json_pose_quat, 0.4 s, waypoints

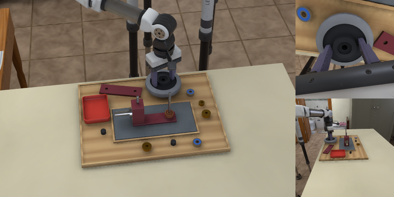R 578 64 53, 0 0 -100, 67 -74 0, 58. Base. Camera 1763 281 1227, -67 -15 -73, -21 98 -1
{"arm": {"position": [0.578, 0.064, 0.053], "rotation": [0.001, -0.933, -0.361, -0.002], "gripper": 0.058}, "base": [0.000, 0.000, 0.000]}

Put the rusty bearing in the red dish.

{"arm": {"position": [0.605, 0.074, 0.089], "rotation": [0.009, -0.957, -0.288, -0.039], "gripper": 0.046}}
